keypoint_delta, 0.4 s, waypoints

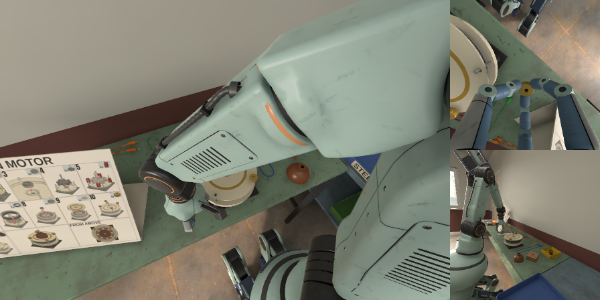R -90 521 159, 0 100 0, -83 0 -56, 19, tips 0 -15 146, 16 9 146, -16 9 146. Base. Head -25 55. Camera 623, 0 82 57, 100 0 0

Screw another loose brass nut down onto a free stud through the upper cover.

R521453519472499502531500497t500513494i484491491m515491491 B500500500 E499500
